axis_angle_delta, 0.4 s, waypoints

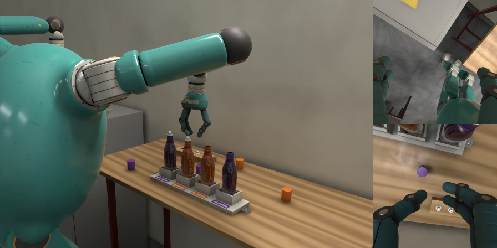R 456 -164 155, -1 4 -100, -26 96 4, 23, tips 0 -20 146, 12 19 146, -12 20 147. L 258 429 295, -1 0 -100, 49 -87 -1, 126, tips 0 75 145, 12 -74 147, -12 -74 147. Base. Camera -402 -961 501, 69 67 -26, 70 -72 0

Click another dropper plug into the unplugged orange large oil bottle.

right position: 10.2 7.6 -6.7; rotation: -0.60 -0.21 0.77 4.4; thumb: 0.0 0.0 0.0; index: 0.0 0.0 0.0; middle: 0.0 0.1 0.0
left position: 0.0 0.0 0.0; rotation: -0.57 -0.78 0.24 0.1
base: 0.0 0.0 0.0
